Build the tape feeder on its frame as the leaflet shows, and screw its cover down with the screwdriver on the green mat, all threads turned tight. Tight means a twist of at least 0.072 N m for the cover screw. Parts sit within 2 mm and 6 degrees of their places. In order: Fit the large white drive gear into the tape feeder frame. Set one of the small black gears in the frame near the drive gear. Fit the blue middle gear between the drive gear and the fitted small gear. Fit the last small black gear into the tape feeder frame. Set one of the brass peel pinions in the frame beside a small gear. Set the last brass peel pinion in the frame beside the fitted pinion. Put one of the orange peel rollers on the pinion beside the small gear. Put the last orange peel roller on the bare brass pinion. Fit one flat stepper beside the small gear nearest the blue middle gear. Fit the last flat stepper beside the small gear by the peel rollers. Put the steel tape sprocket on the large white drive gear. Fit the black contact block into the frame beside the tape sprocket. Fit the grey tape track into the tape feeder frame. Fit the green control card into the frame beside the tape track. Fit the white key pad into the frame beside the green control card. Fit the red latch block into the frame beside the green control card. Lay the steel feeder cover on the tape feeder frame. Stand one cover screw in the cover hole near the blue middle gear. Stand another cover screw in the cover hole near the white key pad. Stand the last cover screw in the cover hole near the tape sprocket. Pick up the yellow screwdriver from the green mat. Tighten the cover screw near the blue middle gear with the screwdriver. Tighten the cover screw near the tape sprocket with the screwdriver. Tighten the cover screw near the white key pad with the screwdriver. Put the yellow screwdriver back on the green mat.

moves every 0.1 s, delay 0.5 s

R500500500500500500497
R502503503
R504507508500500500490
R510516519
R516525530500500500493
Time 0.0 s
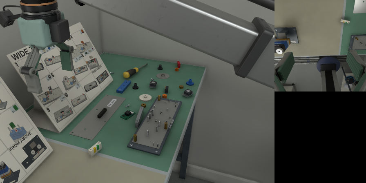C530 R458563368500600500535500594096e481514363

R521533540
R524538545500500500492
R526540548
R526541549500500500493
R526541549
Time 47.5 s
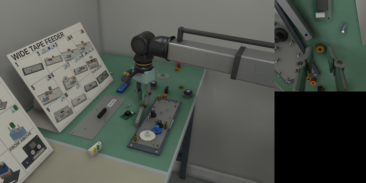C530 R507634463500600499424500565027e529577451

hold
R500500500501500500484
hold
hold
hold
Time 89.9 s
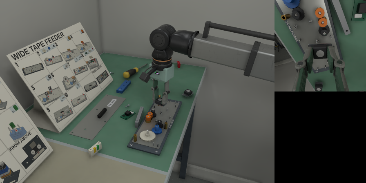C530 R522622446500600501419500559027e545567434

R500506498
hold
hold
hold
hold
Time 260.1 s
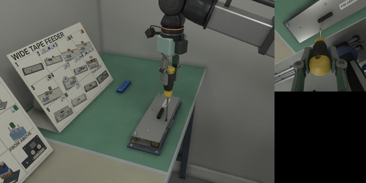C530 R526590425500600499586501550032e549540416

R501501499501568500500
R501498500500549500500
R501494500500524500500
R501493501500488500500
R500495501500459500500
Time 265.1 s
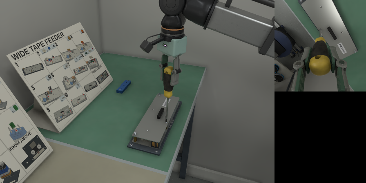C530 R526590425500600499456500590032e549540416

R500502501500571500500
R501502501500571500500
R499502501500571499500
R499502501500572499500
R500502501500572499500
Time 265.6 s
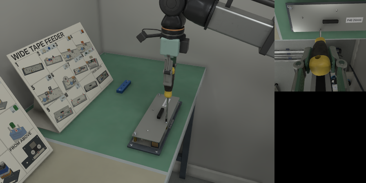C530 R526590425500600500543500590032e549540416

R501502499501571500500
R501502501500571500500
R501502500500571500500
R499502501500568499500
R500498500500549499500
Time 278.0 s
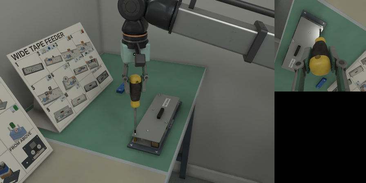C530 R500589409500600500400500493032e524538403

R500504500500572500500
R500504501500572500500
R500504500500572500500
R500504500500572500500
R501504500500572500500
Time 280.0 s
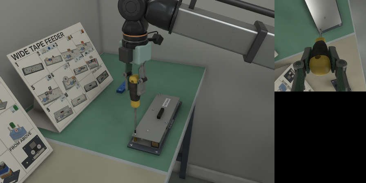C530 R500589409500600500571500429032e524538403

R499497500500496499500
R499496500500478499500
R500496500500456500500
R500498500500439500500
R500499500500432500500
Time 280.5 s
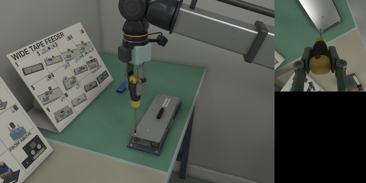C530 R500589409499600500564501423032e524538403

R500500500500430500500
R500500500500429500500
R500500500500428500500
R500500500500428500500
R500500500500428500500
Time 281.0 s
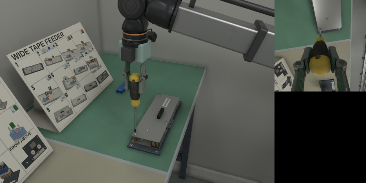C530 R500588409500600500592500461032e524538403

R500500500500429500500
R500500500500429500500
R500499500500429500500
R500499500500428500500
R500499500500428500500
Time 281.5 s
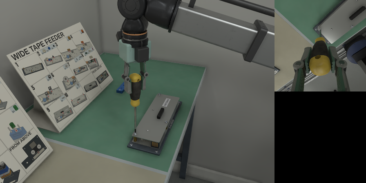C530 R500588409500600500582500557032e524538403

R500500500500428500500
R499500500500428500500
R499500500500428500500
R501500500500429501500
R502500500500429501500
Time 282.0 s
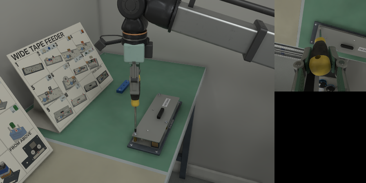C530 R500588409500600500496500600032e524537403

R502500500500429501500
R500500500500428500500
R499500500500428500500
R500500500500428500500
R500500500500432500500
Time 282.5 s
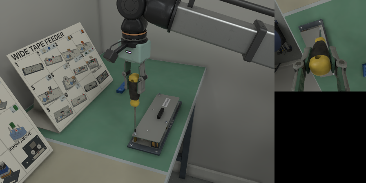C530 R500588409500600500409500541032e524537403

R500499500500451500500
R500499500500473500500
R500499500500489500500
R500500500
hold
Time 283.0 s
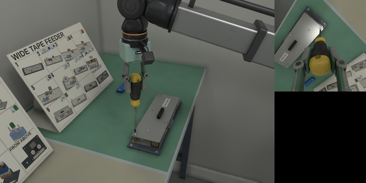C530 R500588409500600500412500453032e524538403

hold
R500503500500503500500
R500505500500508500500
R500505500500527500500
R500504500500546500500
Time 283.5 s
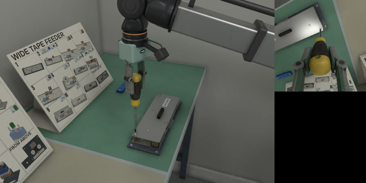C530 R500588409500600500433500426032e524537403

R501504500500561500500
R500505500500568500500
R500505500500571500500
R499505500500571499500
R499505500500572499500
R499505500500571499500
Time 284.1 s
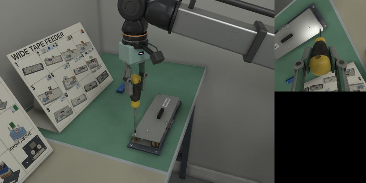C530 R500589409500600500413500451032e524538403

R500505500500572500500
R500505500500571500500
R500505500500572500500
R499505500500572499500
R499505501500572499500
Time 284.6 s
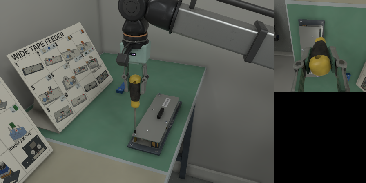C530 R500589409500600500411500546032e524539403

R499504501500571499500
R500504501500571500500
R500504501500571500500
R501504501500572500500
R499504501500572499500
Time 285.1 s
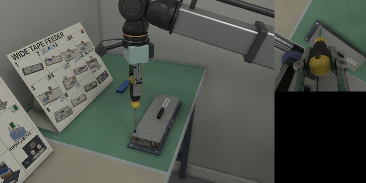C530 R500589409499600500481500598032e524539403

R499504501500572499500
R499504501500572499500
R501503500500571500500
R501503501500571500500
R501503500500571500500
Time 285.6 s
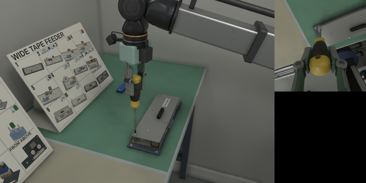C530 R500589409499600500572501569032e524539403

R501503500500568500500
R500499500500549499500
R499496500500524499500
R499495500500489499500
R500495500500460500500
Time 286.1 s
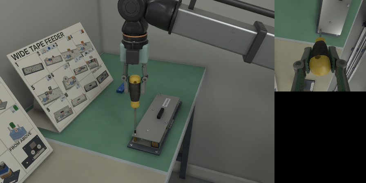C530 R500590409499600500597500476032e524539403

R500497500500440500500
R499499500500432500500
R499500500500429500500
R500500500500429500500
R500500500500429500500
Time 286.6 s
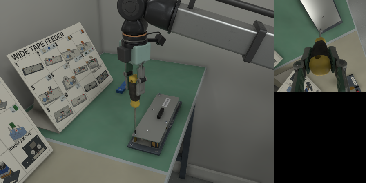C530 R500589409500600500569500427032e523538403

R500500499500429500500
R500500499500428500500
R500500499500428500500
R500500500500428500500
R500500500500428500500
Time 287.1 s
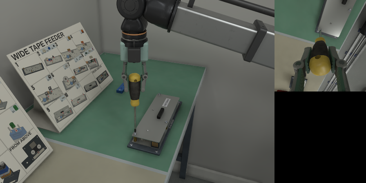C530 R500588409500600500600500510032e523538403

R500500500500428500500
R500499500500429500500
R501499500500429500500
R501499500500429500500
R501500500500428500500
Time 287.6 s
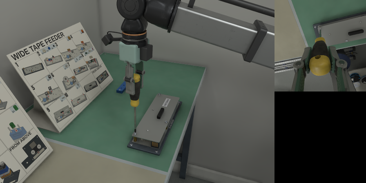C530 R500588409500600500535500594032e523538403

R500500500500428500500
R500500500500428500500
R500500500500428500500
R500500500500428500500
R501500500500429500500
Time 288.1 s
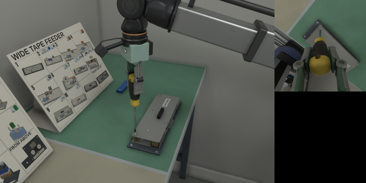C530 R500588409500600500440500580032e524537403

R501500500500429500500
R501500500500432500500
R500500500500451500500
R500500500500472500500
hold
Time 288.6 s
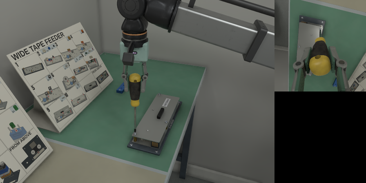C530 R500588409500600500400500501032e524538403

R500499500
hold
hold
R500503500500503500500
R500505500500508500500
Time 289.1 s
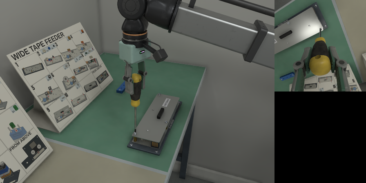C530 R500588409500600500431500427032e524538403

R500506500500527500500
R500504499500546500500
R500503500500561500500
R500503500500568500500
R500503500500570500500
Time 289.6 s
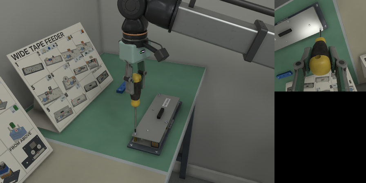C530 R500588409500600500432500427032e524538403

R500503500500571500500
R500503500500571500500
R500503500500571500500
R500503500500571500500
R498503500500571499500
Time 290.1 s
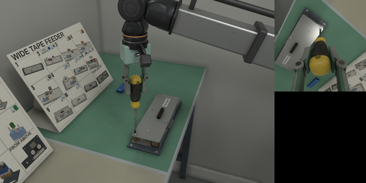C530 R500590409500600500401500488032e524539403

R498503500500571499500
R498503501500571499500
R500503501500571500500
R500503501500571500500
R500503501500571500500
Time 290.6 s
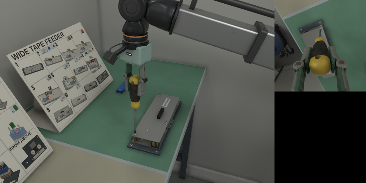C530 R500590409499600500429500571032e524539403

R501503501500571500500
R501503501500571500500
R501503500500571500500
R499503501500572499500
R499503500500572499500
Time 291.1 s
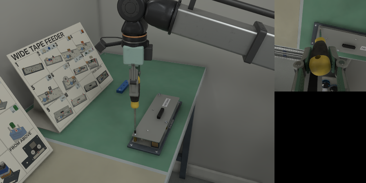C530 R500590409500600500521500598032e524539403

R499503500500571499500
R501503500500571500500
R501503500500571500500
R501502500500568500500
R501499500500549500500
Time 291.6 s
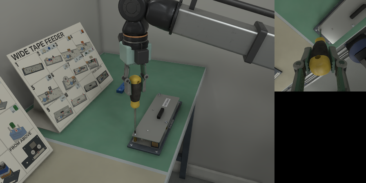C530 R500590409499600500594501535032e524539403

R501495500500524500500
R501494500500488500500
R501495501500459500500
R500498501500440500500
R499500501500432500500
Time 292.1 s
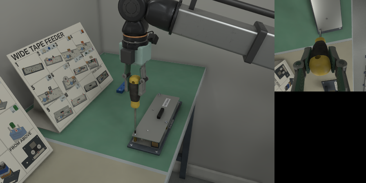C530 R500590409499600500580500440032e524539403

R499500500500429500500
R499500500500429500500
R499500500500429500500
R500499500500429500500
R500500499501428500500
